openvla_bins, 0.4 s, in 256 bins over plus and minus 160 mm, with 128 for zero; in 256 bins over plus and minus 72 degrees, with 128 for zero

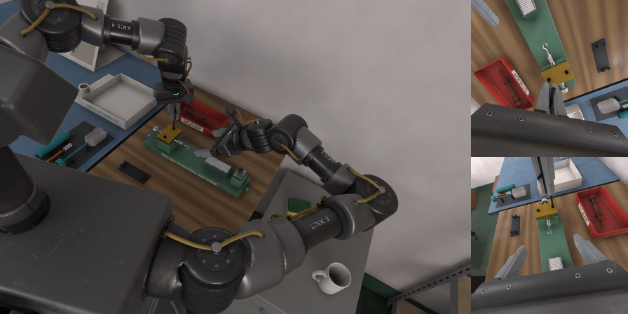R -87 -44 886, -77 6 64, 47 -63 62, 93. L -197 -132 913, -15 63 76, -91 22 -36, 5. Base. Camera 790, 16 -63 -76

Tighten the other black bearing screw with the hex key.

128 128 128 128 128 128 215 130 126 130 141 72 61 0 128 128 128
